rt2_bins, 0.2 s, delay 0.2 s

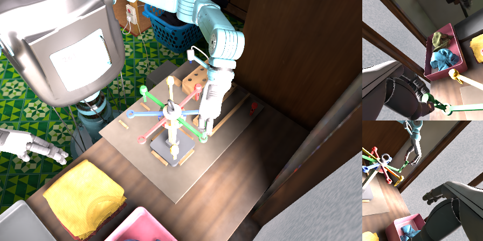R 447 -282 353, 26 22 -94, 72 61 34, 96, tips 15 -12 123, 21 106 124, 4 106 125. L 643 90 333, 3 -1 -100, -56 82 -3, 14, tips 15 -31 124, 20 -62 125, 4 -59 125. Base. Camera 879 -238 991, -37 37 -85, 68 73 2

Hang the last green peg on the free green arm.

0 128 128 128 128 128 128 0 128 128 128 128 128 128 128 128 128 128 128 117 128 128 128 254 128 128 128 128 128 128 128 128 128 128 128 128
